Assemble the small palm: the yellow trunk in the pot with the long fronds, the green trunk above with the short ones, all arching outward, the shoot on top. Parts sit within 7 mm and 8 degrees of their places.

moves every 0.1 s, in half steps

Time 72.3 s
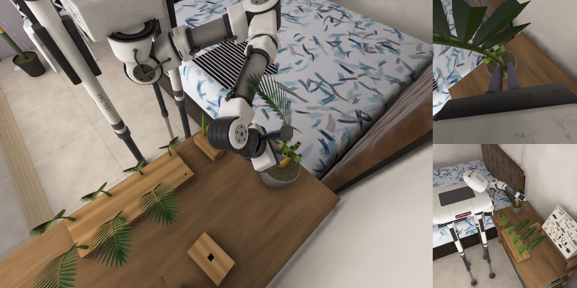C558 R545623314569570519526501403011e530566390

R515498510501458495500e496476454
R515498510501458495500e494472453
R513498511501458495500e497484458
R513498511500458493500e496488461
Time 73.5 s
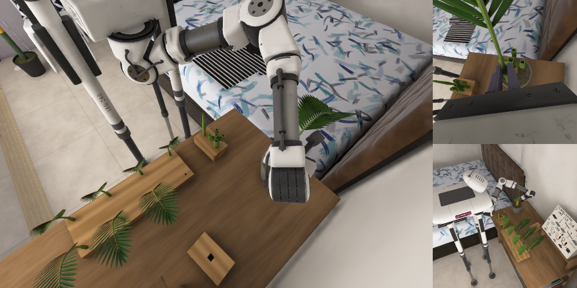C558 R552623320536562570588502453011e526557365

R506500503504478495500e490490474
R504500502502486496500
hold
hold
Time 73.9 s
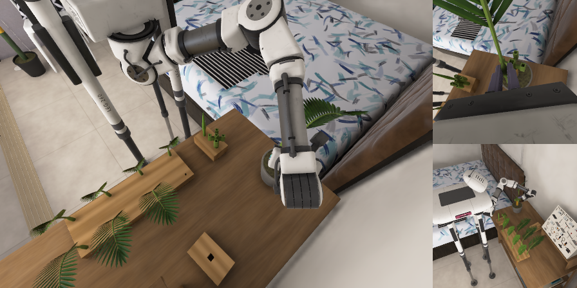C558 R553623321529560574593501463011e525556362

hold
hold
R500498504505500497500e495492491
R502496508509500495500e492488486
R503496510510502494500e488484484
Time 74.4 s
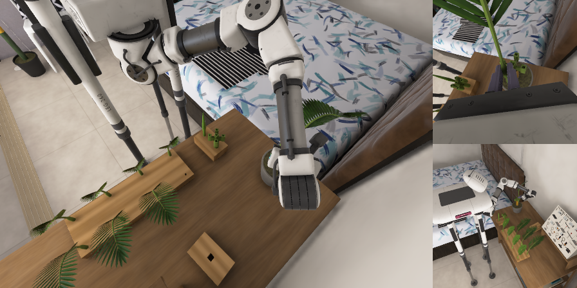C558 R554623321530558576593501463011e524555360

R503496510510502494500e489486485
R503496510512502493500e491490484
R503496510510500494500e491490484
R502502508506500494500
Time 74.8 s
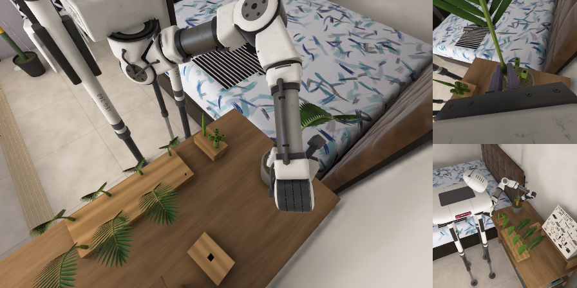C558 R554622324533550580593500462011e522553357

R501508502
R500512500
R500514500
R500514500
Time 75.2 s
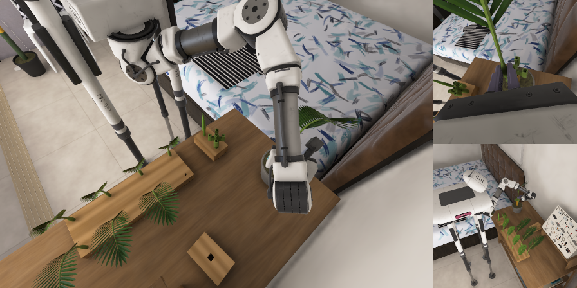C558 R554625324533550580593500462011e522554357

R500512500
R500512500
R500512500
R500514500
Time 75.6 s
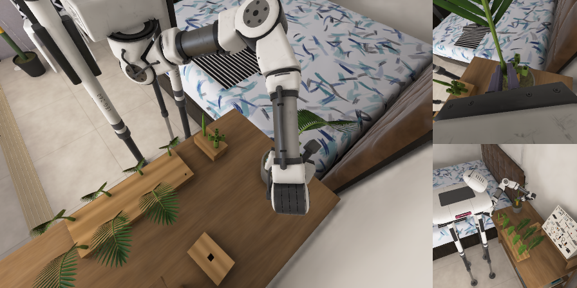C558 R554627323533550580593500462011e523555356

R501514502
R502514503
R504514502
R504514502
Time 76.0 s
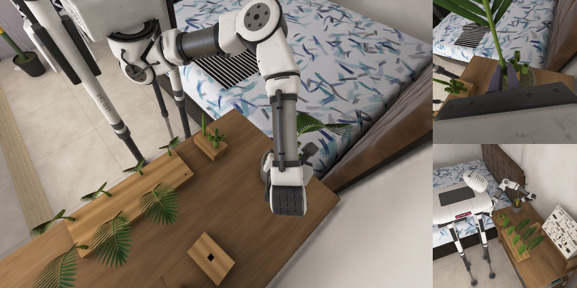C558 R554629323533550580592500462011e524557356

R505514504
hold
R500500500500500500500
hold
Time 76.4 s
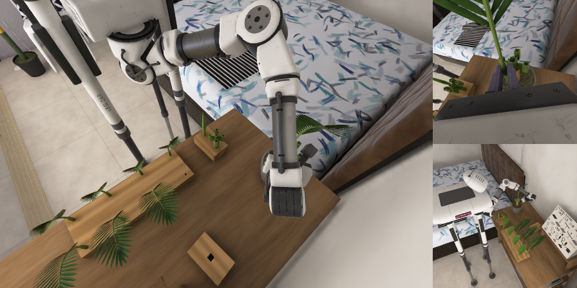C558 R554630323533550580593501462011e524558355

hold
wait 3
R503500501500500500510
R503500501500500500508
hold
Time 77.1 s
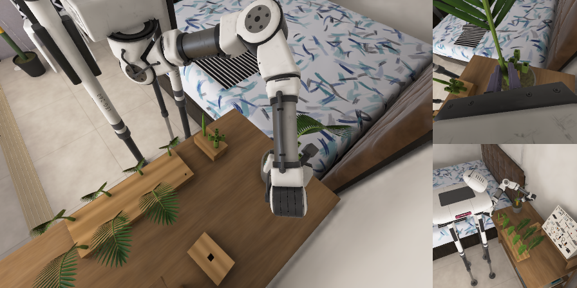C558 R554630323532550580593501462020e524558356

hold
R499500498
R494492490
R489484476
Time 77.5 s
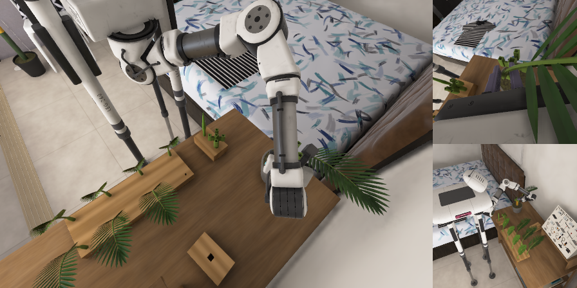C558 R553629322532550580593501462019e524557355

R485476462e484488468
R481474455e476480458
R482474457e474480459
R485478462500502500500e478484466
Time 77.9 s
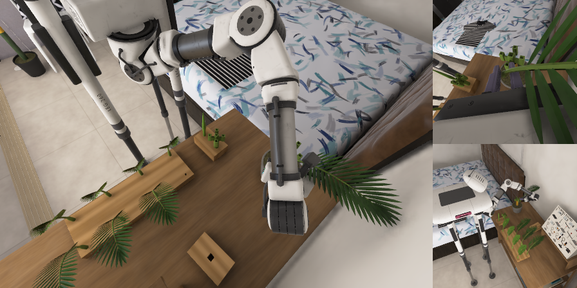C558 R550625315533550580593501462019e520555348

R488480468e480486472
R488478468499504498500e482486476
R486480467498504501500e483488478
R487480466498506501500e484490479
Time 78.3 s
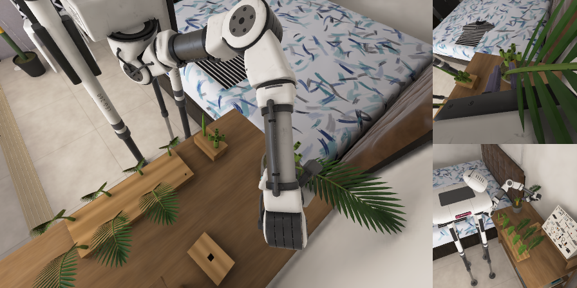C558 R547620307534551579592501460019e516552343

R486478464497508502500e482488480
R485474458497512502500
R477466444495520503500
R473460428491530505500
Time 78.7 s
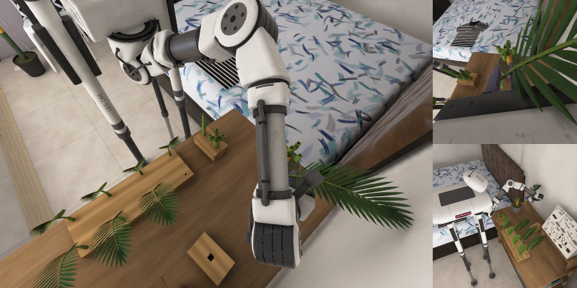C558 R544614297542554573587501450019e513550339

R471458425490538506500e488488491
R472462431490540506500e498494501
R475470440492540507500e501498506
R478474446492540507500e501496509
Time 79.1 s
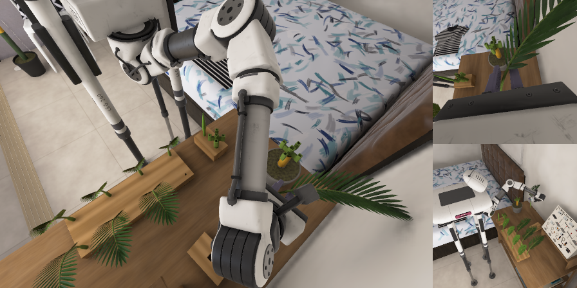C558 R538607284557560556570501428019e511548338

R479478452493542508500e503494514
R480480456493542508500e507494517
R482484460495542507500e507494517
R480488461495542507500e508498518
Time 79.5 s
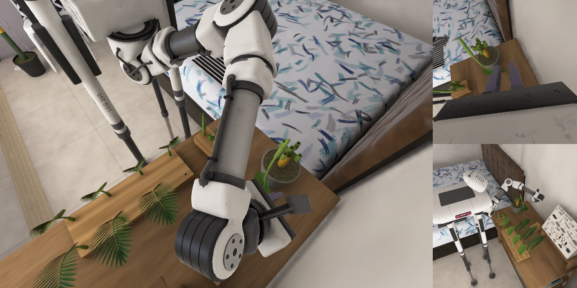C558 R534603275567566535546501411019e512547341

R481490463497542506500e516508521
R480492465497542506500e528526521
R480494470499542505500e533534521
R480498472500542507500
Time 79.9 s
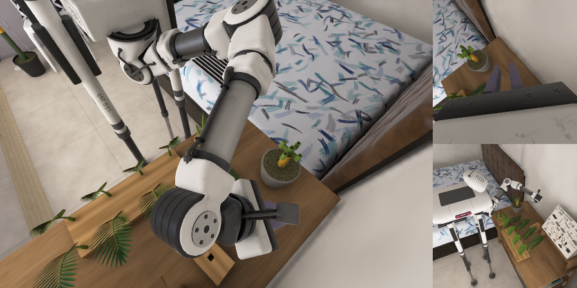C558 R530602268571569514518501402019e516550345

R481500474499542505500
R480502477499542505500e523524524
R479504480500542504500e526532525
R480508481500542504500
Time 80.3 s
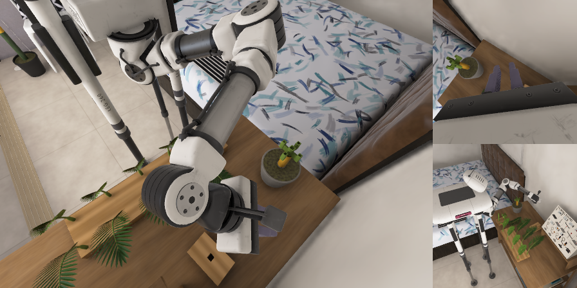C558 R525602264569572493489501401019e521555350

R480508481499542503500
R478510485501542502500e526534529
R477514488501542502500e528544528
R478518490501542502500
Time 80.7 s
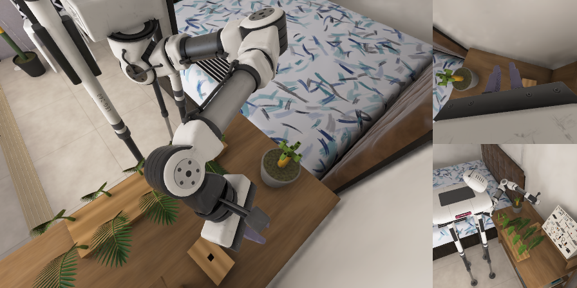C558 R521605261563573474461501408019e525561356

R477520492501542502500
R476520495500542500500
R475524496498542501500e517524541
R476526498498542501500e516524544
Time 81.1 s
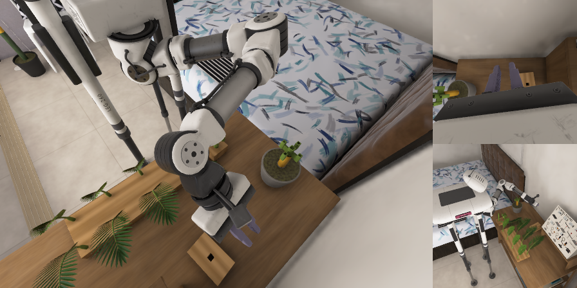C558 R516609260553573457436501423019e529566364

R475528501500542500500e516528544
R473530502500542500500e516534544
R472534504500542500500e514536545
R472536507498542501500e513536550
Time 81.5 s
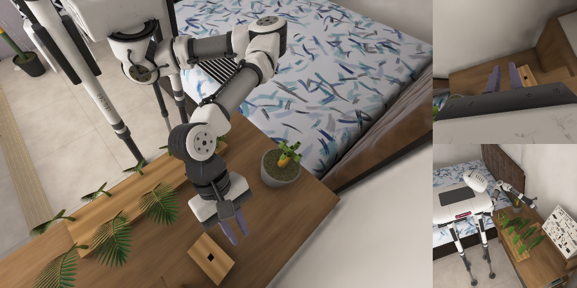C558 R511615260538573444416502446019e532572372

R471536510498542501500
R470538512498542501500
R467540514497544499500
R464542518497544499500e505540553
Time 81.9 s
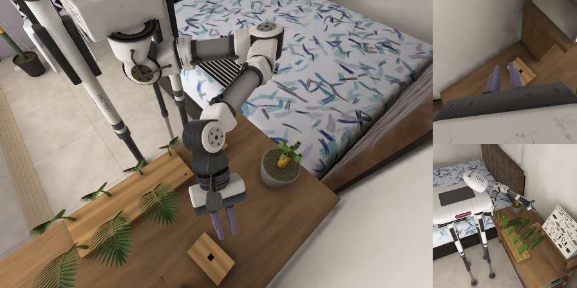C558 R504623263520572434404501473019e534581382

R464544521497542499500e502534552
R461546525497542499500
R459548528496542500500
R456548532497542502500
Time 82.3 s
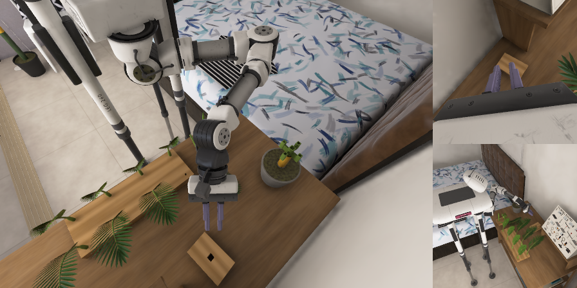C558 R496633268500571429400501502019e534588392

R454550536497542502500e493528543
R450550538497542502500e493520543
R448552541494542501500e491520544
R445554545494542501500e490526538
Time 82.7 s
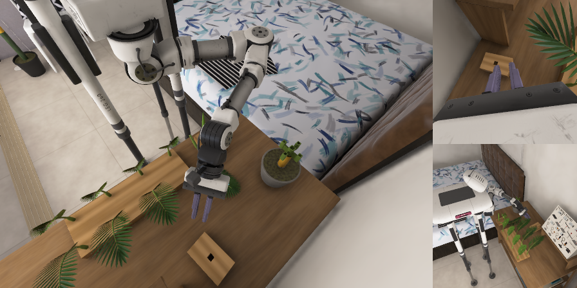C558 R486643276478568430405501531019e532594401

R444554548495542503500e490522535
R441554550495542503500
R440556555495542503500
R434556558495542503500
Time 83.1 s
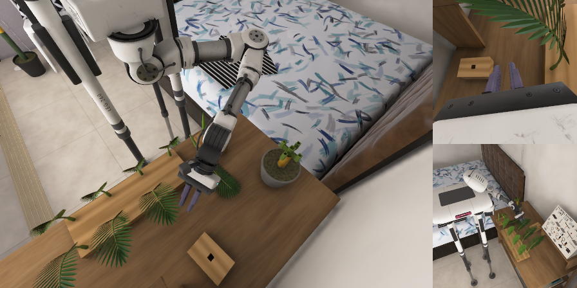C558 R474654287458565437417501556019e530599407

R432558562496544505500
R430558563496544505500e484556521
R431556565496542505500e482554522
R432554567496540505500e481550520
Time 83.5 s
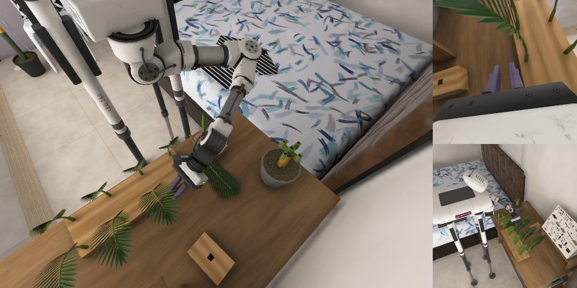C558 R462664298441562449435500576019e527611413

R442544556496532505500
R458534540498524504500
R478518522498514501500
R492508509
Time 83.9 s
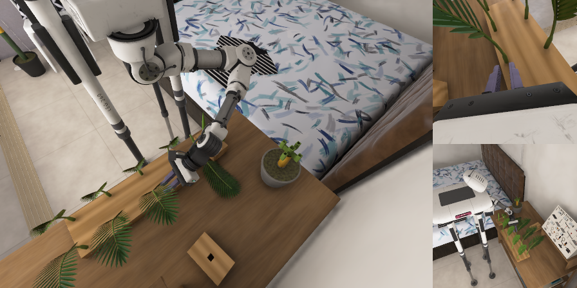C558 R453671307431559459449500586019e524618415

hold
hold
hold
hold
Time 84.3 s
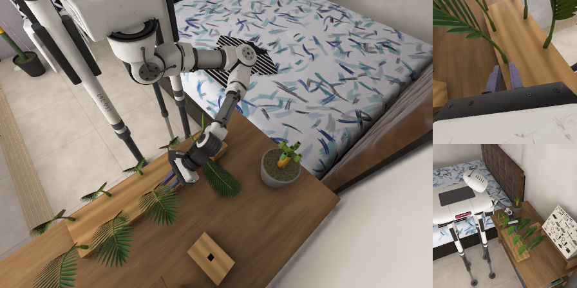C558 R453671307431559459449500586019e524618415

hold
hold
hold
hold
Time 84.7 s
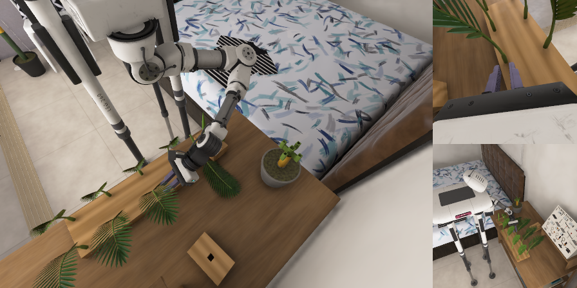C558 R453671307431559459449500586019e524618415

hold
R490506494
R480512489501500502500
R469520483
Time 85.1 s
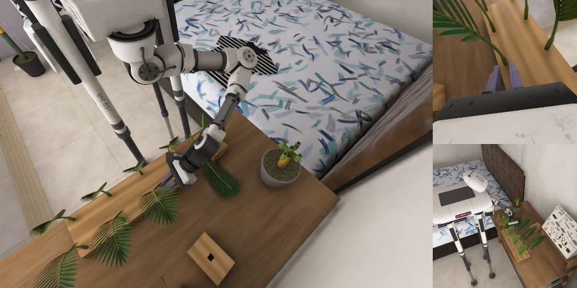C558 R451672306431559459449500586019e524619413

R468522481
R471522482
R476518486e508510470
R486512492e505504481
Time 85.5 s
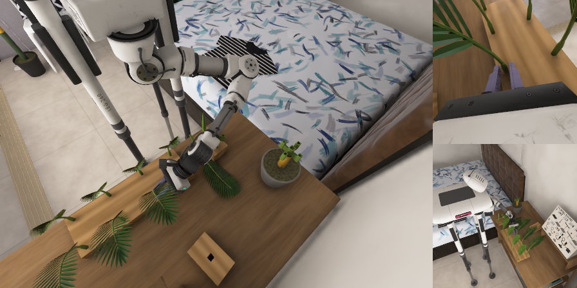C558 R445677303430559459449500586019e526622406

Re502500492
hold
hold
hold
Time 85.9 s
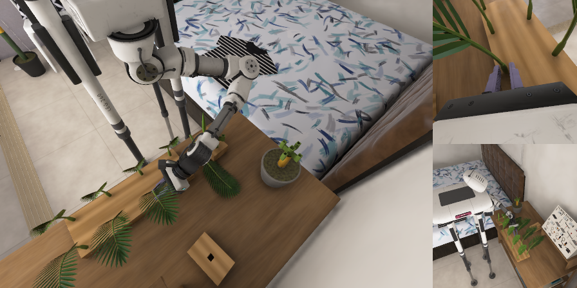C558 R445677302430559459449500586019e526622405

hold
hold
hold
R500500500500500500481
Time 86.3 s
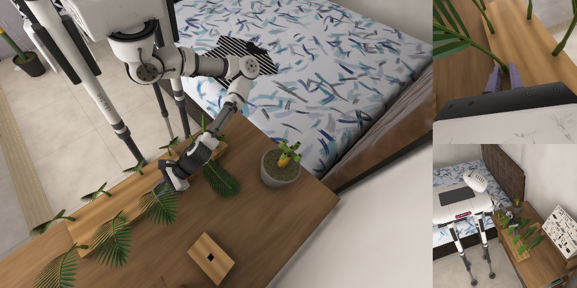C558 R445677302430559459449500586019e526622405

hold
hold
hold
hold
hold
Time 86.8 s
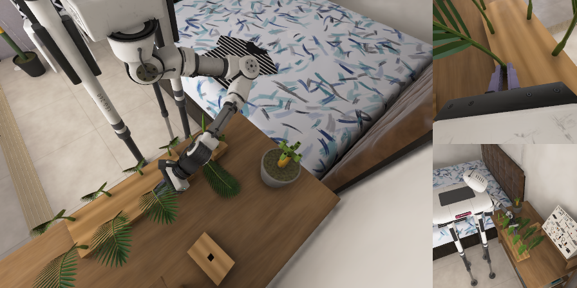C558 R445677302430559459449500586011e526622405

hold
R500490500
R502472499
R502456499
R504448500
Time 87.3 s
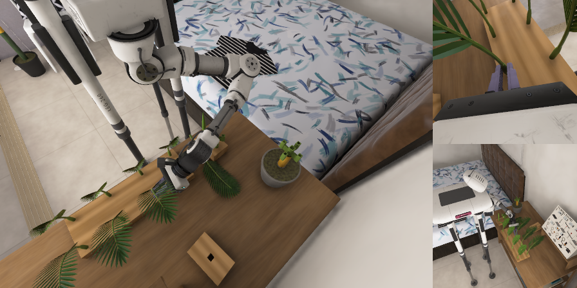C558 R445673302430559460449499586011e527620405

R515456503500504500500
R530470508500506500500
R553476516501512497500e494484526
R575470526501518495500e494476538
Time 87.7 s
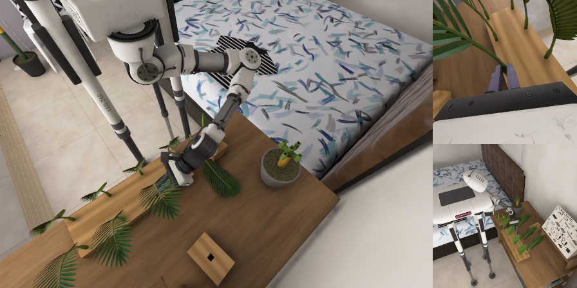C558 R450665304429560463453499588011e527617409

R589456539503520494500e492464542
R587442547503518494500e489456550
R579428554503514494500e486448552
R571420556502508492500e480444553
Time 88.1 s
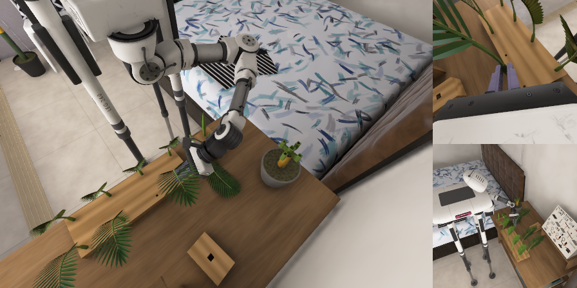C558 R468654313428564472464500593011e525608419

R567416556502506492500e476444555
R566416555503504494500e475448549
R570418554504502495500e473454545
R575420554502502496500e474458543
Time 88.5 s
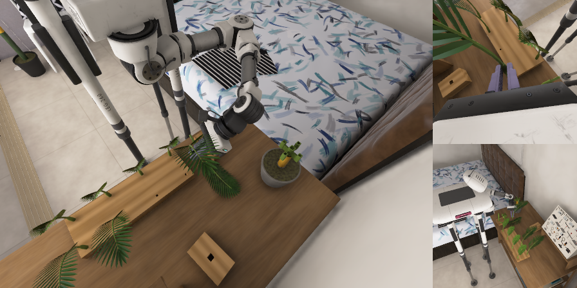C558 R482638324431568475466500594011e519597429

R581426553500502496500e477464536
R584432551501502497500
R591436547501502497500e488472511
R597444541e494474506
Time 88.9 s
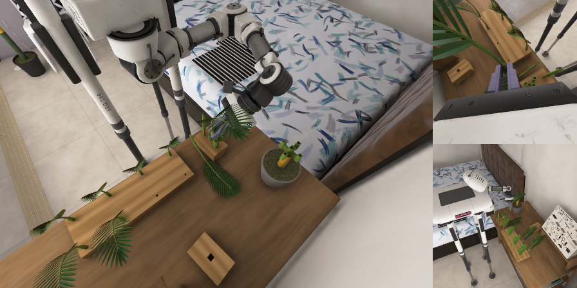C558 R498623334432570476467500594011e515591435

R605452534e503476494
R612460526e514486480
R616470514499498503500e523488468
R619482503500496504500e531494457
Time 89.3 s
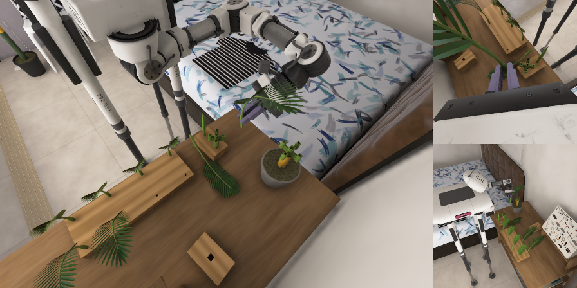C558 R517615339432570476467500595011e517587433

R620496489499494505500e539502443
R620506475499492505500e544510431
R617518463497490506500e545512421
R612528454498488508500e544516412
